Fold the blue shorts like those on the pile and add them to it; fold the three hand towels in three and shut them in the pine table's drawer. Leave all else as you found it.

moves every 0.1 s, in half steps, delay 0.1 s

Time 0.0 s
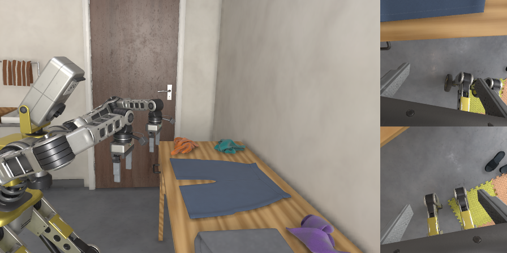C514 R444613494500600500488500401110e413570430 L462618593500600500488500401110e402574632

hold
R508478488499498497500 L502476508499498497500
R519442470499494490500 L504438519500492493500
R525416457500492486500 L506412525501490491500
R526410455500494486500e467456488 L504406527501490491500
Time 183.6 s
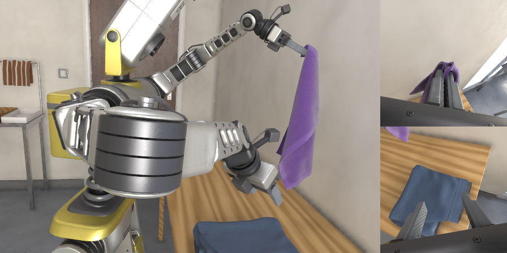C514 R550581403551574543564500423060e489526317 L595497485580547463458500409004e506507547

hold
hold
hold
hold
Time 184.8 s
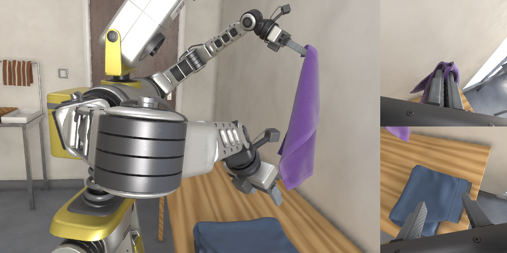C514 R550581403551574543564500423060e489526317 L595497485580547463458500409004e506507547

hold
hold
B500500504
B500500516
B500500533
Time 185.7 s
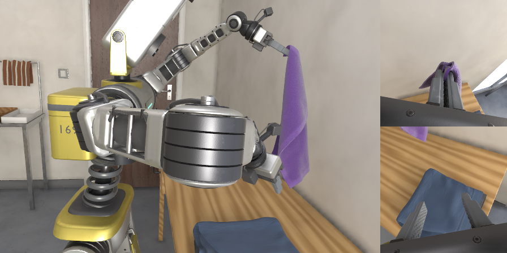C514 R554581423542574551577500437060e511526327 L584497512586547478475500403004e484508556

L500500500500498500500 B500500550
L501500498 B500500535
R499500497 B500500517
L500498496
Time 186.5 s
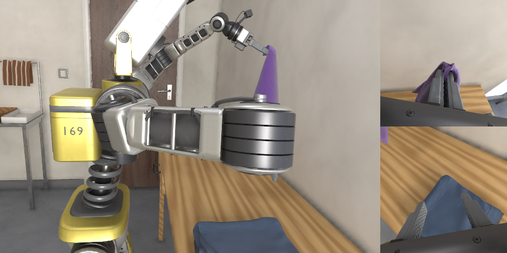C514 R555581435536574556584500446060e523526334 L574497527588547489488500401004e470508560

B500500508
B500500509
B500500511
B500500512
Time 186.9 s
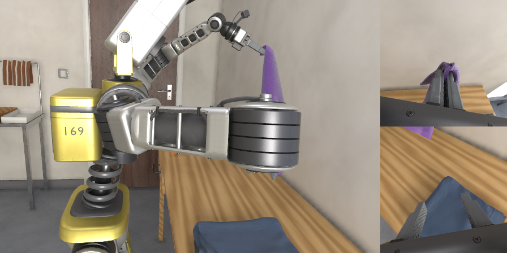C514 R555581438535574557586500448060e526526337 L572497530588547491490500400004e467508560

B500500513
B500500514
B500500515
B500500515
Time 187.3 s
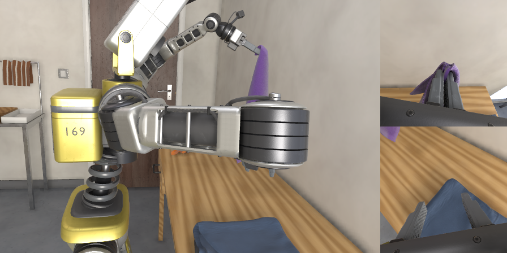C514 R555581443532574558588500452060e530526340 L568497535588547495494500400004e461508561

B500500516
B500500517
B500500518
B500500518
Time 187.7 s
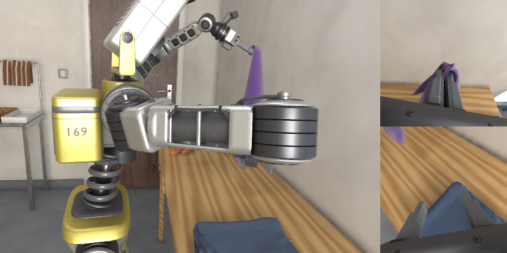C514 R555581448529574560590500457060e535526344 L562497542588547500499500400004e455508562

B500500517
B500500517
B500500518
B500500518
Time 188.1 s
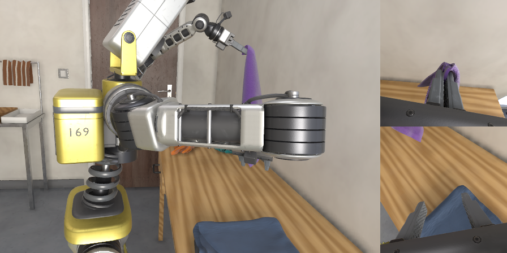C514 R554581454526574562592500461060e540526349 L557497547588547504505500400004e448508562

B500500517
B500500516
B500500516
B500500515
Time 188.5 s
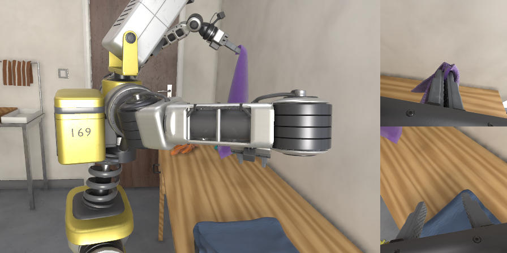C514 R553581460522574563594500467060e544526354 L550497554588547509510500401004e442508562

B500500514
B500500513
B500500512
B500500511
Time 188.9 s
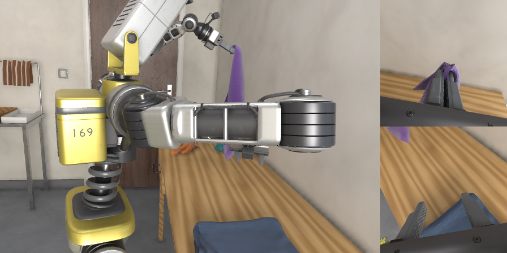C514 R552581463520574564595500470060e547526358 L546497557587547512514500401004e437508561

B500500509
B500500508
B500500507
B500500505
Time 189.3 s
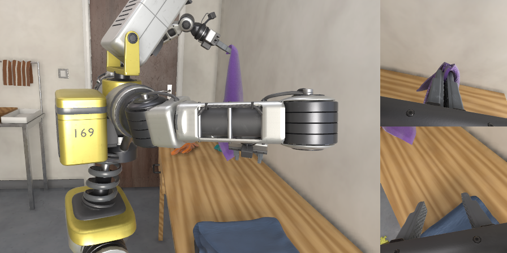C514 R551581466519574564596500472060e549526360 L543497559587547515516500401004e434508561

B500500503
B500500502
hold
hold
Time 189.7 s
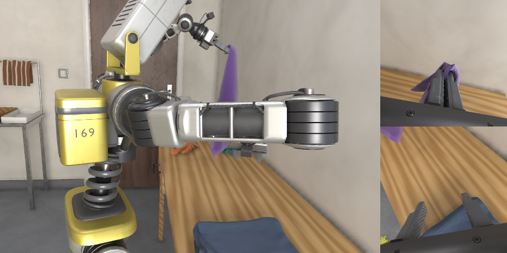C514 R551581467518574564596500473060e550526361 L542497560587547515517500401004e433508561

hold
hold
hold
hold
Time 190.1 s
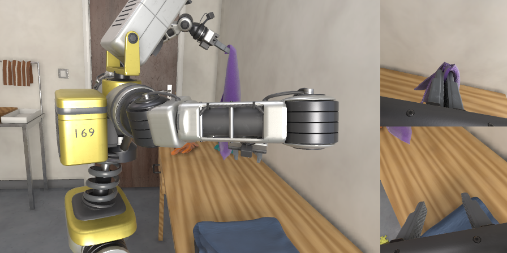C514 R551581467518574564596500473060e550526361 L542497560587547515517500401004e433508561

hold
hold
hold
hold
